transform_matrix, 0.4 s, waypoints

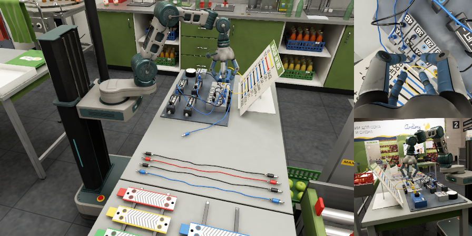R 618 162 993, 14 -16 -98, 10 98 -15, 52, tips 0 -35 158, 38 0 158, 0 36 157, -35 0 158. Base. Camera 572 -1043 1584, -14 80 -59, 99 17 -1
matrix: -0.986 0.098 0.135 0.618 0.076 0.985 -0.158 0.162 -0.149 -0.146 -0.978 0.993; gripper: 0.052; thumb: 0.000 -0.035 0.158; index: 0.038 0.000 0.158; middle: 0.000 0.036 0.157; ring: -0.035 0.000 0.158
base: 0.000 0.000 0.000

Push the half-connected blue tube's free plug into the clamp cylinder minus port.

matrix: -0.985 0.162 0.057 0.582 0.157 0.984 -0.081 0.124 -0.069 -0.070 -0.995 1.076; gripper: 0.061; thumb: 0.000 -0.040 0.158; index: 0.040 0.000 0.157; middle: 0.000 0.040 0.157; ring: -0.040 0.000 0.158
